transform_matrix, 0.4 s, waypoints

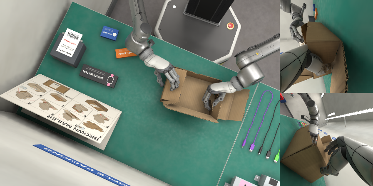R 542 -75 92, 63 50 -59, -2 77 64, 56, tips 13 15 134, 24 88 136, 6 86 135, -11 86 131. L 557 136 24, 79 5 -61, -6 100 1, 0, tips 18 -45 133, 23 -59 135, 5 -57 134, -12 -55 130. Base. Camera 788 -110 1414, -13 -5 -99, -34 94 0
right matrix: -0.773 -0.019 0.634 0.542 0.395 0.767 0.505 -0.075 -0.496 0.641 -0.586 0.092; gripper: 0.056; thumb: 0.013 0.015 0.134; index: 0.024 0.088 0.136; middle: 0.006 0.086 0.135; ring: -0.011 0.086 0.131
left matrix: -0.612 -0.062 0.788 0.557 -0.031 0.998 0.055 0.136 -0.790 0.009 -0.613 0.024; gripper: 0.000; thumb: 0.018 -0.045 0.133; index: 0.023 -0.059 0.135; middle: 0.005 -0.057 0.134; ring: -0.012 -0.055 0.130
base: 0.000 0.000 0.000

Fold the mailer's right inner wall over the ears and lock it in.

right matrix: -0.741 -0.053 0.669 0.550 0.236 0.913 0.333 -0.066 -0.629 0.405 -0.664 0.078; gripper: 0.042; thumb: 0.013 0.028 0.133; index: 0.024 0.081 0.135; middle: 0.006 0.083 0.135; ring: -0.011 0.084 0.131
left matrix: -0.580 -0.060 0.813 0.555 -0.032 0.998 0.052 0.138 -0.814 0.004 -0.580 0.011; thumb: 0.023 -0.081 0.113; index: 0.021 -0.036 0.124; middle: 0.006 -0.047 0.129; ring: -0.011 -0.051 0.129
